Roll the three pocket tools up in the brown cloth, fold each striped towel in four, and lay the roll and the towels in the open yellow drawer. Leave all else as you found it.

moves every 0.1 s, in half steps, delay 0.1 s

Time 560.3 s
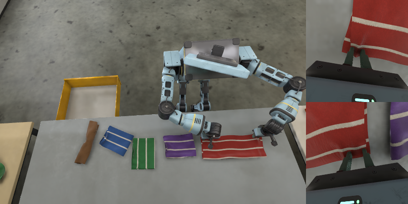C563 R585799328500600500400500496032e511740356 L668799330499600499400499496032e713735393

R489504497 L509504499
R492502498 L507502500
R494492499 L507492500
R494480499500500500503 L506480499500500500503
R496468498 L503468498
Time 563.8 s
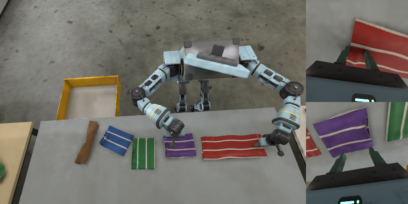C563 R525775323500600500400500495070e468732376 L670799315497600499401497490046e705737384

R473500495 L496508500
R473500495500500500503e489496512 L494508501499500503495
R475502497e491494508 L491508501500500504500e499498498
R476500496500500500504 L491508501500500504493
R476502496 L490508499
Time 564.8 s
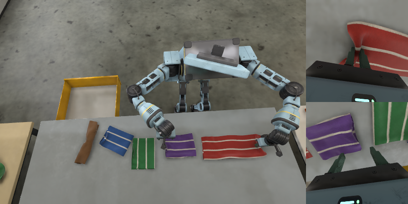C563 R513775321500600500400500494076e463732381 L666799315493600499401493490015e705737384

R489500497 L491506501
R490500499500500500503 L493506500501500502494
R492500498 L493506500501500502494
R494500499 L496508500501500502500
R496500498 L496508500
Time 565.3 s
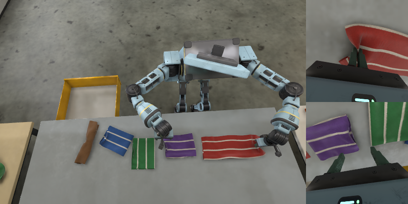C563 R510775321500600500400500494079e462733382 L665799314492600499401492490004e704737383

R497500499 L498506501499500503500
L498508501
L498506501
L496498500
L493488500
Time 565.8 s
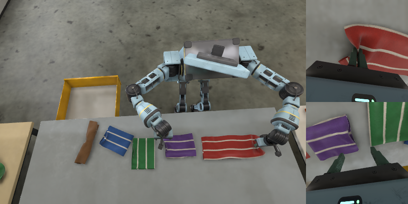C563 R510775321500600500400500494079e462733382 L664799315491600499401491491004e704737384

L492474498
L490464499
L490466499
L490472499
L494484499
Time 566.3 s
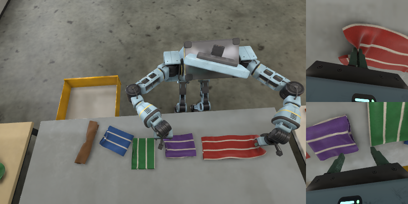C563 R510775321500600500400500494079e462733382 L661791314491600499401491491004e703734383

hold
hold
hold
hold
hold
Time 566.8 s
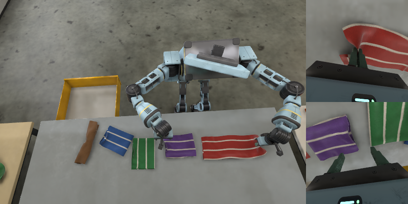C563 R510775321500600500400500494079e462733382 L661791314491600499401491491004e703734383

hold
L487488499502500499500
L476476499501500497500e486482490
L466466498e482474490
L461462498501502497500
L456458497
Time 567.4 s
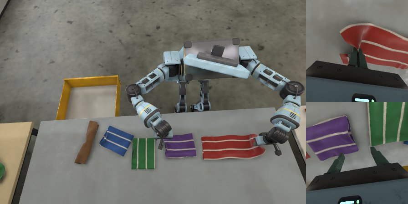C563 R510774321500600500400500494079e462732382 L655784314492600499401492491004e699729380

L454458498
L454460498499502498500
L456462497
L455460495
L455460495502502499500
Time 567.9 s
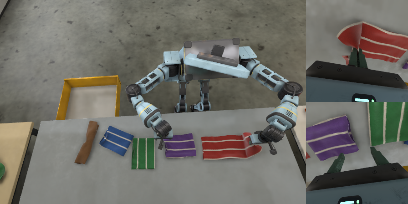C563 R510775321500600500400500494079e462733382 L642773313494600499401494492004e691724376

L453462496e463476486
L453462496e465476489
L453464496e461476487
L455470495499502498500
L456478497
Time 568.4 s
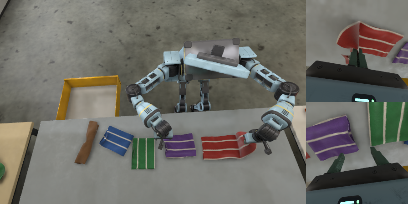C563 R510775321500600500400500494079e462733382 L630763313495600500400495494004e681718372

L456488497
L456502497
L457514496499500503500
L457526496
L457534496500500504500
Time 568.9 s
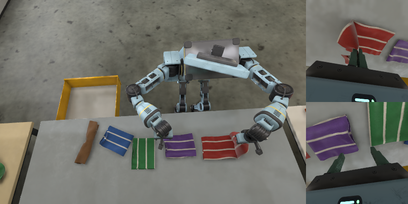C563 R510775321500600500400500494079e462733382 L618765312494600499400494494004e673719369

L457540496
L457544496499500503500
L458546498498500504500e479516489
L458546498
L458544498499500503500
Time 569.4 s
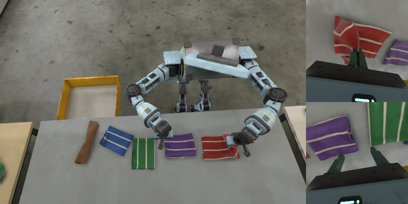C563 R510775321500600500400500494079e462732382 L607776311491600499401491494004e667725366

L456544497500500504500
L453542496
L450542496499500506500
L451542498499500506500
L453542496499500506500
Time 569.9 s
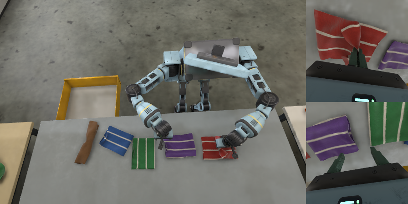C563 R510775321500600500400500494079e462732382 L594788310487599499401487494004e658732363

L457538499
L466530498500500504500e475514497
L480518498
R500500500 L493506500498500501500
L500500500
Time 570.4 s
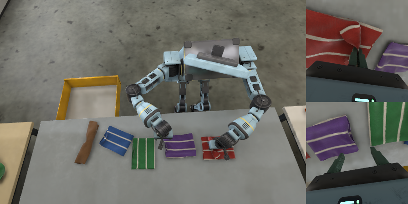C563 R510775321500600500400500494079e462733382 L586795310484599499401484494004e652736362

hold
hold
L496504500501500502500
L493508500499500503500
L493508500
